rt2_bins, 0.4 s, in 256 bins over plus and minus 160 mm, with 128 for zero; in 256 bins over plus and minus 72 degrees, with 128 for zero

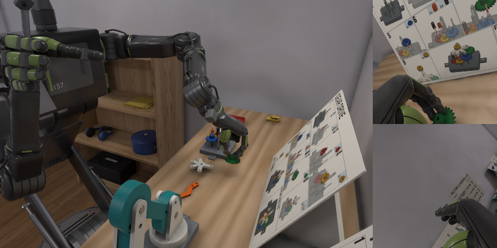R 538 -248 428, 95 32 -2, 32 -92 23, 96, tips 15 -12 123, 21 106 124, 4 106 125, -13 107 122, -28 104 102. L 613 164 75, 1 1 -100, -77 -64 -1, 9, tips 16 -33 124, 24 -58 125, 6 -57 126, -10 -41 57, -22 -41 51. Base. Camera 878 -458 491, -52 74 -43, 82 57 -1

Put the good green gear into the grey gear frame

0 128 128 128 128 128 128 0 128 128 128 128 128 128 128 128 128 128 128 128 128 128 128 98 154 166 130 126 128 255 127 127 128 128 128 128 128 129 128 128 127 127 127 127 127 128 128 128
